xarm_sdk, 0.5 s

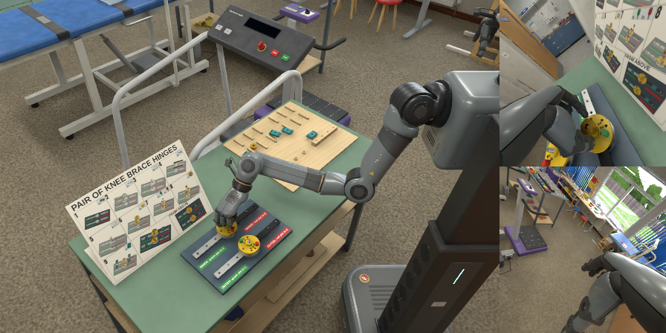R 472 -154 475, 0 -1 -100, 94 -34 0, 96, tips 17 -13 122, 29 106 123, 6 107 125, -18 107 121. L 0 745 89, 2 1 -100, 79 -61 1, 20, tips 17 -21 124, 26 -71 125, 6 -43 74, -13 -40 66. Base. Camera -823 680 1142, 72 -1 -70, -1 -100 0
right.set_servo_cartesian([472.2, -154.3, 475.4, -180.0, 0.5, 69.8])
right.set_gripper_position(850)
right.move_thumb(16.8, -12.7, 121.9)
right.move_index(29.1, 106.0, 123.5)
right.move_middle(5.6, 107.0, 124.6)
right.move_ring(-18.0, 106.8, 121.1)
left.set_servo_cartesian([-0.3, 745.3, 89.4, 179.6, -1.0, 52.6])
left.set_gripper_position(174)
left.move_thumb(16.8, -21.2, 123.5)
left.move_index(25.7, -71.1, 124.9)
left.move_middle(5.6, -43.4, 73.8)
left.move_ring(-13.1, -40.5, 65.7)
base.move(0.0, 0.0, 0.0)

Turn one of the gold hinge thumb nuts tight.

right.set_servo_cartesian([471.8, -154.0, 475.3, -179.9, 0.5, 69.9])
left.set_servo_cartesian([1.1, 742.2, 89.8, 180.3, -0.2, 90.5])
left.set_gripper_position(175)
left.move_thumb(16.9, -21.1, 123.5)
left.move_index(25.7, -71.4, 124.9)
left.move_middle(5.6, -43.4, 74.3)
left.move_ring(-13.2, -40.5, 66.0)
